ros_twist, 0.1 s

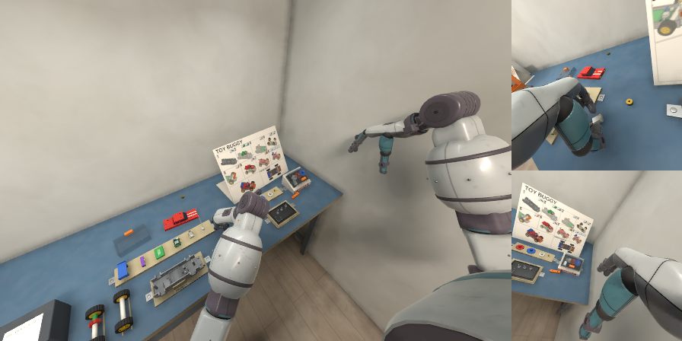R 522 -602 332, 0 0 -100, 100 0 0, 119, tips 21 -14 152, 30 130 154, 6 130 155. L 592 -49 31, 2 2 -100, -51 -86 -3, 14, tips 24 -34 134, 26 -82 135, 9 -54 93. Base. Camera 163 -29 709, 73 -25 -64, -33 -94 0

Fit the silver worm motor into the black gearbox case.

right_twist: {linear: {x: 0.000, y: 0.000, z: 0.000}, angular: {x: 0.00, y: 0.00, z: 0.00}}
right_gripper: {position: 0.119}
right_thumb: {thumb_x: 0.000, thumb_y: 0.000, thumb_z: 0.000}
right_index: {index_x: 0.000, index_y: 0.000, index_z: 0.000}
right_middle: {middle_x: 0.000, middle_y: 0.000, middle_z: 0.000}
left_twist: {linear: {x: 0.005, y: 0.050, z: -0.060}, angular: {x: -0.01, y: -0.04, z: 0.04}}
left_gripper: {position: 0.014}
left_thumb: {thumb_x: 0.000, thumb_y: 0.000, thumb_z: 0.000}
left_index: {index_x: 0.000, index_y: 0.000, index_z: 0.000}
left_middle: {middle_x: 0.000, middle_y: 0.000, middle_z: 0.000}
cmd_vel: {linear: {x: 0.000, y: 0.000}, angular: {z: 0.00}}
